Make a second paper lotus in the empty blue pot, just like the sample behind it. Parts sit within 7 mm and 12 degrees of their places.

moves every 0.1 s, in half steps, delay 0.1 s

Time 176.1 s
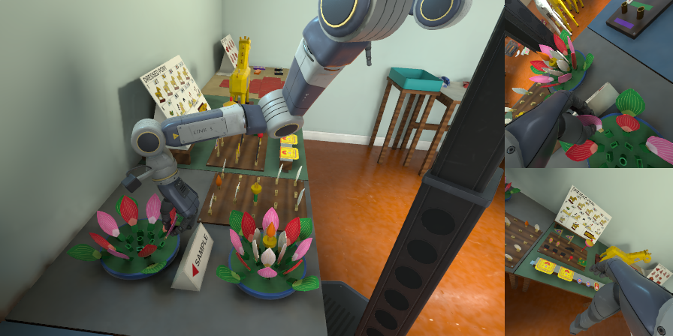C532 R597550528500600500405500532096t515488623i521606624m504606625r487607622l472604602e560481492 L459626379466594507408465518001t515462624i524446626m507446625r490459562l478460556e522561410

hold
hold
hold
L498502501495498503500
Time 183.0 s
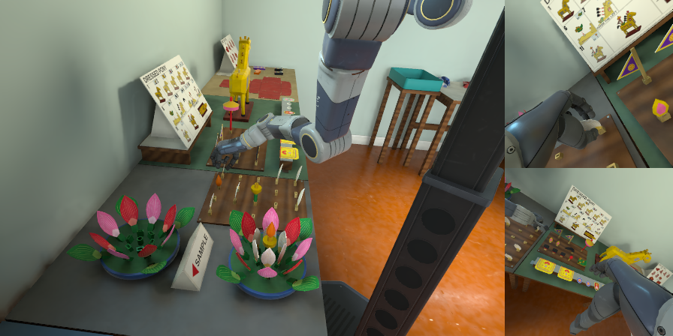C532 R598550529500600500405500532096t515488623i521606624m504606625r487607622l472604602e560481492 L482637473478598503597522491019t515470624i524436626m507436625r490460566l478461560e547570398

hold
Lt500495500i500506500m500505500
hold
Lt500495500i500506500m500505500
Lt500496500i500506500m500505500
Lt500496500i500506500m500505500
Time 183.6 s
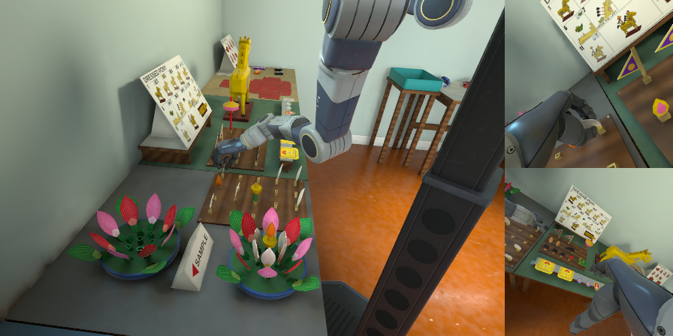C532 R598550529500600500405500532096t515488623i521606624m504606625r487607622l472604602e560481492 L482637473478598503597522491008t515465624i524442626m507441625r490460566l478461560e547570398

Lt500496500i500506499m500505500
Lt500495500m500505500
Lt500497499m499501499
Lr500500498l501500498
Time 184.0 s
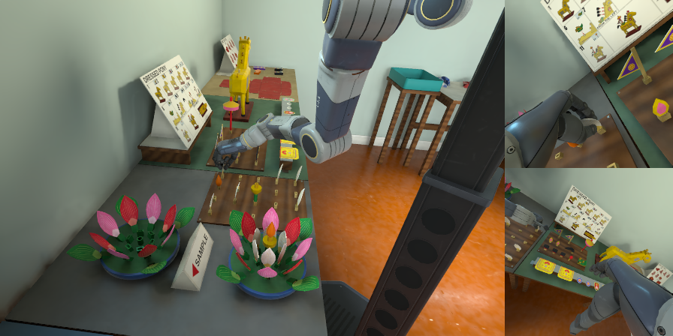C532 R598550529500600500405500532096t515488623i521606624m504606625r487607622l472604602e560481492 L482637473478598503597522491000t515462625i524447626m507447626r490460566l478461560e547570398

Lr500500497
Ll500500498
Lr500500498l500499498
hold
hold
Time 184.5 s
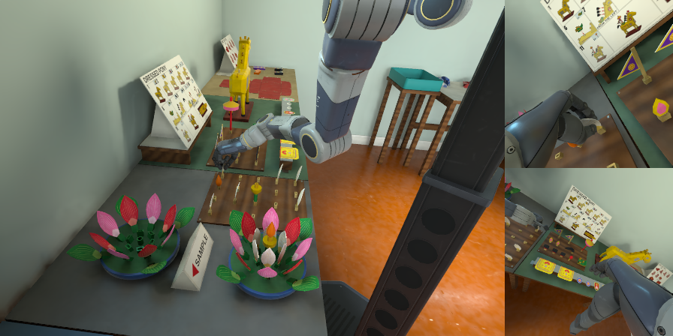C532 R598550529500600500405500532096t515488623i521606624m504606625r487607622l472604602e560481492 L482637473478598503597522491000t515462624i524448626m506446625r490460563l479460557e547570398

L501496497
L501490497
L501476497
L498462496
